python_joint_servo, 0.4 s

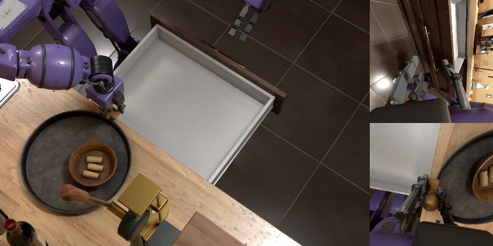R joints 46 112 -33 133 98 -68 44, 386 -338 224, 0 0 -100, 0 -100 0, 29. L joints 31 52 -3 89 -75 83 -173, 502 226 91, 0 -82 -57, 0 -57 82, 60. Torso joints 454. Camera 1054 -866 1887, -24 34 -91, 81 59 1
right.servo_j([0.800, 1.955, -0.570, 2.315, 1.711, -1.190, 0.773])
right.gripper.move(0.029)
left.servo_j([0.539, 0.901, -0.059, 1.554, -1.314, 1.447, -3.013])
left.gripper.move(0.060)
torso.move(0.454)

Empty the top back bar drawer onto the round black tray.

right.servo_j([0.820, 2.282, -0.906, 2.267, 1.898, -0.866, 0.311])
right.gripper.move(0.000)
left.servo_j([0.539, 0.901, -0.060, 1.556, -1.316, 1.447, -3.011])
